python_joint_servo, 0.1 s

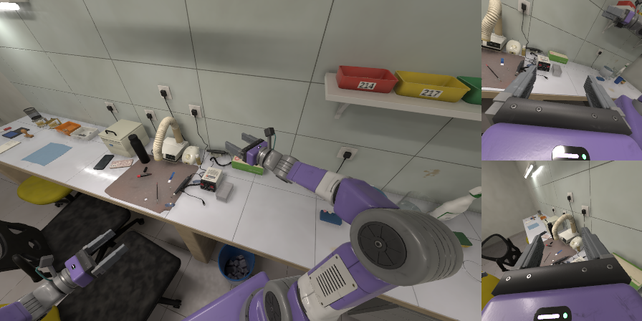R joints 14 -8 -2 125 113 35 41, 500 -250 505, 95 32 -7, 31 -95 -6, 74. L joints 36 27 -6 113 69 83 40, 430 247 297, 47 -88 -7, -86 -47 20, 94. Torso joints 224. Camera 42 -37 906, 63 -32 -71, -45 -89 0
right.servo_j([0.249, -0.139, -0.036, 2.186, 1.967, 0.608, 0.709])
right.gripper.move(0.074)
left.servo_j([0.636, 0.473, -0.113, 1.976, 1.207, 1.448, 0.702])
left.gripper.move(0.094)
torso.move(0.224)

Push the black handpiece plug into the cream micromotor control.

right.servo_j([0.255, -0.068, -0.052, 2.154, 1.865, 0.681, 0.660])
right.gripper.move(0.034)
